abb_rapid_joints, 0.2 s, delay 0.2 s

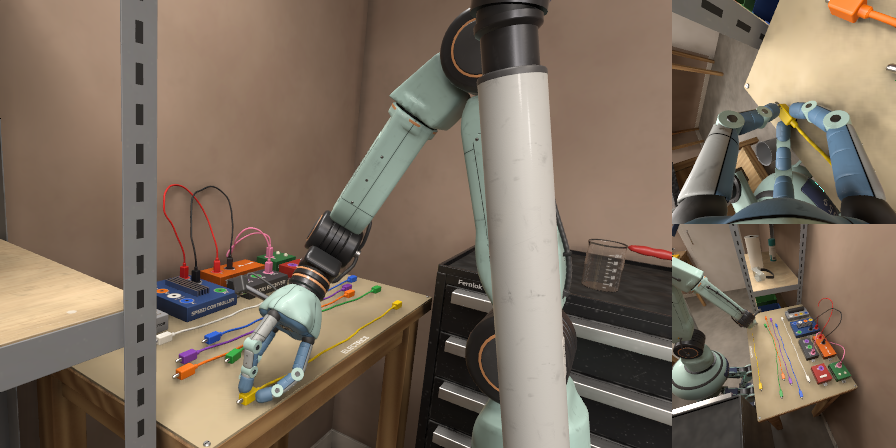R joints 0 -4 141 62 53 40, 265 177 18, -1 71 -71, 1 -71 -71, 15, tips 0 -14 147, 14 8 147, -14 7 147. Torso joints 127. Base. Camera -112 595 356, 53 -83 -19, -83 -55 8
MoveAbsJ [-0.1,-3.6,140.9,62.5,52.7,39.7], vmax, fine, tool0;
g_MoveTo 14.8;
Set_thumb [0.0,-14.5,146.7];
Set_index [13.9,7.7,146.5];
Set_middle [-14.0,7.3,146.8];
Set_torso [127.1];
Set_base [0.0,0.0,0.0];

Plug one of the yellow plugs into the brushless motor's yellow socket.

MoveAbsJ [-0.1,-3.6,140.9,62.5,52.6,39.7], vmax, fine, tool0;
g_MoveTo 0.0;
Set_thumb [0.0,-1.2,139.5];
Set_index [-3.4,-1.7,136.3];
Set_middle [3.8,-1.9,135.6];
Set_base [-0.1,0.1,0.0];
